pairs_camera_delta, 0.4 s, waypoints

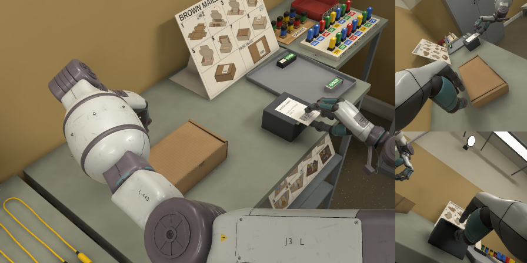R 340 -44 1333, -66 -5 75, -35 -86 -37, 11, tips 21 36 153, 23 80 155, 9 54 93. L -168 13 1169, 1 74 67, -67 50 -55, 20, tips 21 -38 153, 30 -78 154, 6 -78 154. Base. Camera 952, 0 -74 -68

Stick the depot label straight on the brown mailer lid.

R: position x=+0 y=+0 z=+0 grip=-8 thumb thumb_x=+0 thumb_y=+6 thumb_z=+0 index index_x=+1 index_y=-5 index_z=+0 middle middle_x=+0 middle_y=+0 middle_z=+0 | L: position x=+0 y=+0 z=+0 thumb thumb_x=+0 thumb_y=+0 thumb_z=+0 index index_x=+0 index_y=+1 index_z=+0 middle middle_x=+0 middle_y=+1 middle_z=+0 | base forward=+0 left=+0 turn_left=+0.0
